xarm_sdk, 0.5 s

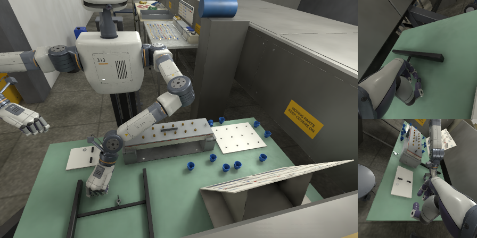R 395 -295 173, 0 0 -100, 34 94 0, 10, tips 18 29 106, 18 65 108, 7 44 74, -10 40 66, -22 39 59. L 589 -87 1, 0 0 -100, -77 64 0, 3, tips 18 -33 106, 19 -58 108, 7 -44 66, -10 -40 59, -21 -40 53. Base. Camera 990 97 690, -73 21 -65, 24 97 5
right.set_servo_cartesian([395.4, -294.7, 173.4, -179.8, 0.2, 160.0])
right.set_gripper_position(88)
right.move_thumb(17.5, 29.3, 106.1)
right.move_index(17.6, 64.6, 107.7)
right.move_middle(6.5, 43.9, 74.0)
right.move_ring(-10.2, 40.0, 66.2)
right.move_little(-21.8, 38.9, 59.4)
left.set_servo_cartesian([588.9, -86.7, 1.4, -180.0, -0.1, -129.5])
left.set_gripper_position(23)
left.move_thumb(17.7, -33.3, 106.5)
left.move_index(18.9, -58.0, 107.6)
left.move_middle(6.5, -43.6, 66.4)
left.move_ring(-9.7, -39.8, 59.0)
left.move_little(-21.3, -39.9, 53.2)
base.move(0.0, 0.0, 0.0)

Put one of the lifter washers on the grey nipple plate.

right.set_servo_cartesian([395.2, -294.6, 173.6, -179.8, 0.2, 160.0])
right.set_gripper_position(87)
right.move_index(17.9, 64.5, 108.0)
right.move_middle(6.5, 43.2, 73.3)
right.move_ring(-10.2, 40.0, 65.9)
right.move_little(-21.2, 39.3, 59.1)
left.set_servo_cartesian([572.6, -38.1, 92.4, -179.9, 0.0, -129.5])
left.set_gripper_position(4)
left.move_thumb(18.3, -36.0, 104.9)
left.move_index(19.4, -54.4, 105.8)
left.move_middle(6.5, -44.7, 64.8)
left.move_ring(-9.7, -42.5, 57.2)
left.move_little(-21.2, -40.7, 52.0)
